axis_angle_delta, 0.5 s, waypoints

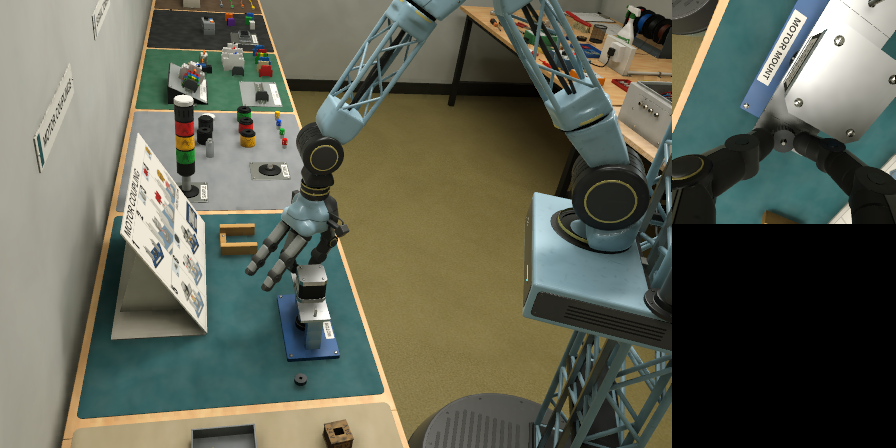R 616 126 122, 1 2 -100, 58 82 2, 17, tips 0 -21 176, 30 123 159, 0 19 177, -30 123 159. Camera 350 1156 930, 17 -82 -55, -96 -27 10

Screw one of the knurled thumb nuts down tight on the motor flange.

position: 0.0 0.0 -0.4; rotation: -0.01 0.02 -1.00 15.8; gripper: 0.0; thumb: 0.0 2.2 -1.0; index: 0.0 -1.5 1.1; middle: 0.0 -3.3 -1.6; ring: 0.0 -1.2 1.0
